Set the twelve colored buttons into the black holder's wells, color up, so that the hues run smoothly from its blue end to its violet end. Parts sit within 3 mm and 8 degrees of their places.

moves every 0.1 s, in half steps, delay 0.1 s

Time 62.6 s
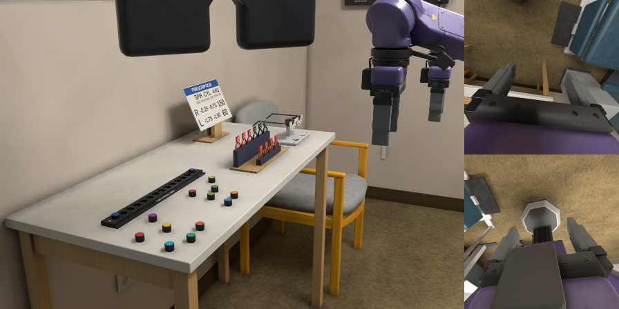C517 R633573561500600500542500591094e704543599 L571560469500600500457500410094e648538474

hold
L496510496500498500500
L491528491500496500500
L482554482500492500500
L473578473500490500500
L466596464500490500500
L462608459500490500500e473526527
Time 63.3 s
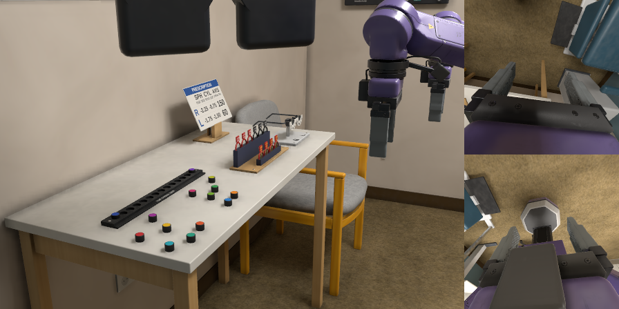C517 R633573561500600500542500591094e704543599 L569567466500600500460500408094e648539476

L461612455500490500500e467530526
L461614453500490500500e463534524
L463612454500490502500
L465608454500490502500
L471596458498490502500
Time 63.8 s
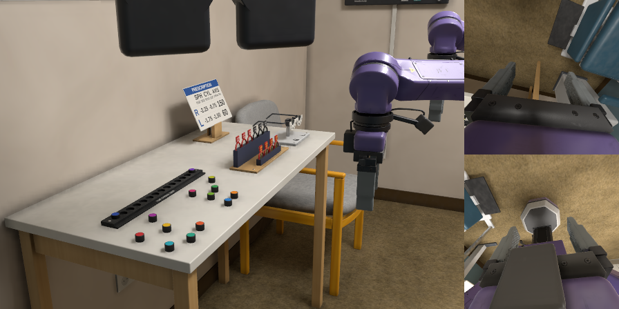C517 R633573561500600500542500591094e704543599 L560591457500600501467501405094e639546481

L476580465498490500500
L485556476
L491530487
L497512494500498502500
hold
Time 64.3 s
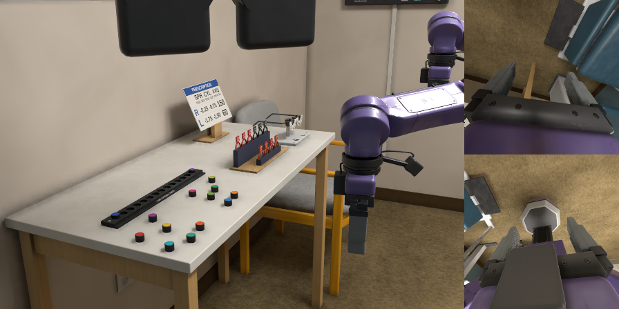C517 R633573561500600500542500591094e704543599 L556604451500600500472500404094e635549481

L500500500
hold
hold
hold
B503500498
B510500492
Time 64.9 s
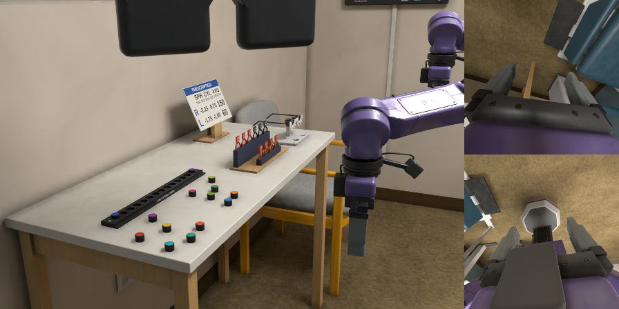C517 R633573561500600500543500591094e704543599 L556604451500600500473500404094e635549481

B520500484
B531499475
L495502506 B541499468
R498502504 B551498461
B558498456
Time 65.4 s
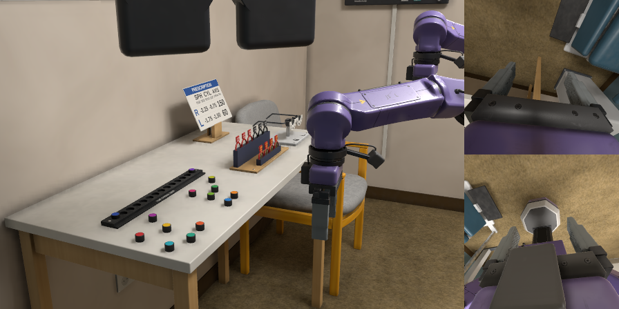C517 R626573573500600500549500587094e700543604 L541604469500600500466500406094e624549491

B565497450
R500502504 L500500504 B569497447
B573496444
B574496443
B575496442
